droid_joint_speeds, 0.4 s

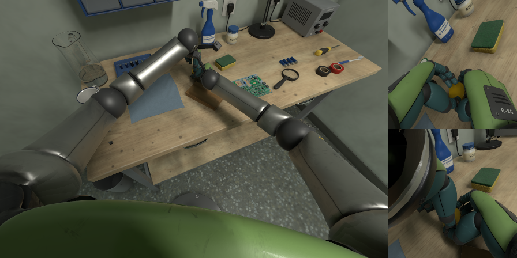R joints 58 6 -71 64 8 -47 120, 724 98 19, 37 65 -66, 87 -49 1, 20, tips 16 24 123, 16 72 124, 6 45 63, -10 43 56, -22 42 51. L joints 61 16 -54 67 29 -73 44, 724 96 47, 1 -3 -100, -100 -5 -1, 27, tips 14 -26 125, 24 -67 125, 7 -69 124, -10 -40 66, -21 -39 60. Camera 113 10 534, 49 8 -87, 16 -99 0

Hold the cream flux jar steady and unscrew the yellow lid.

[0.00, 0.00, 0.00, 0.00, 0.00, 0.00, 0.00, 0.95, 0.000, 0.000, 0.000, 0.000, 0.000, 0.000, 0.000, 0.000, 0.000, 0.000, 0.000, 0.000, 0.000, 0.000, 0.000, 0.03, -0.10, -0.03, -0.06, -0.21, -0.22, 0.47, 0.66, 0.002, 0.000, -0.001, 0.000, -0.003, 0.003, -0.002, 0.001, 0.002, 0.000, 0.000, 0.000, 0.000, 0.000, 0.000]
